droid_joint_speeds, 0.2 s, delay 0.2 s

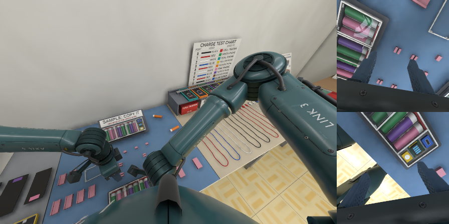R joints 101 -2 -120 124 -98 58 -141, 223 22 88, 0 1 -100, 100 -4 0, 86. L joints 90 59 -115 136 -110 73 28, 295 210 88, 0 0 -100, 79 62 0, 57. Torso joints 427. Base. Head 0 41. Camera 114 0 562, 75 0 -66, 0 -100 0

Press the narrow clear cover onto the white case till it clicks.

[0.00, 0.00, 0.00, 0.00, 0.00, 0.00, 0.00, 0.21, 0.00, 0.00, 0.00, 0.00, 0.00, 0.00, 0.00, 0.48, 0.000, -0.047, -0.018, -0.44, 0.00, 0.00]
